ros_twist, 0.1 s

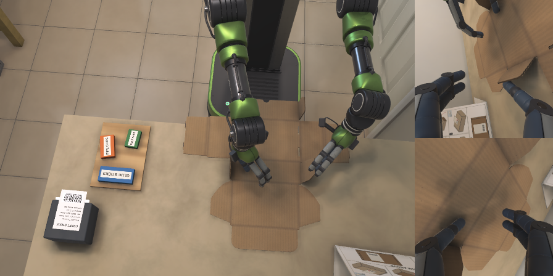R 710 -24 41, 37 38 -85, 59 61 53, 65, tips 0 -42 146, 12 41 146, -12 41 146. L 692 150 95, 71 -53 -45, -36 27 -89, 66, tips 0 43 146, 12 -41 146, -12 -41 146. Base. Camera 1063 -115 1193, -37 -5 -93, -10 99 -2

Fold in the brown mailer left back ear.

right_twist: {linear: {x: 0.000, y: 0.000, z: 0.000}, angular: {x: 0.00, y: 0.00, z: 0.00}}
right_gripper: {position: 0.076}
right_thumb: {thumb_x: 0.000, thumb_y: 0.000, thumb_z: 0.000}
right_index: {index_x: 0.000, index_y: 0.000, index_z: 0.000}
right_middle: {middle_x: 0.000, middle_y: 0.000, middle_z: 0.000}
left_twist: {linear: {x: 0.000, y: 0.000, z: 0.000}, angular: {x: 0.00, y: 0.00, z: 0.00}}
left_gripper: {position: 0.066}
left_thumb: {thumb_x: 0.000, thumb_y: 0.000, thumb_z: 0.000}
left_index: {index_x: 0.000, index_y: 0.000, index_z: 0.000}
left_middle: {middle_x: 0.000, middle_y: 0.000, middle_z: 0.000}
cmd_vel: {linear: {x: 0.000, y: 0.000}, angular: {z: 0.00}}
